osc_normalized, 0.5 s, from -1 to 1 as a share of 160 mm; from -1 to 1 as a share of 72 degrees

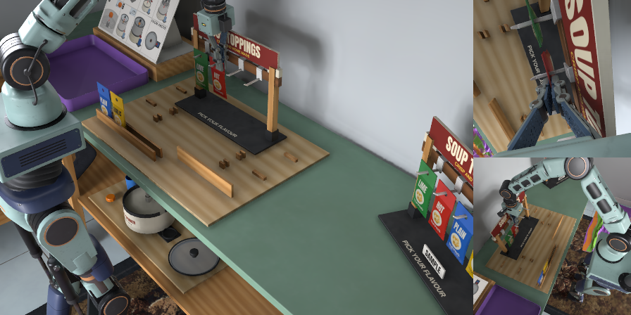R 627 5 215, 9 -1 -100, 100 2 9, 1. Base. Camera -392 -1250 1050, 53 61 -59, 76 -65 0

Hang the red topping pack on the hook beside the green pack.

[0.002, -0.002, 0.000, 0.000, 0.000, 0.000, 0.76, 0.000, 0.000, 0.000]
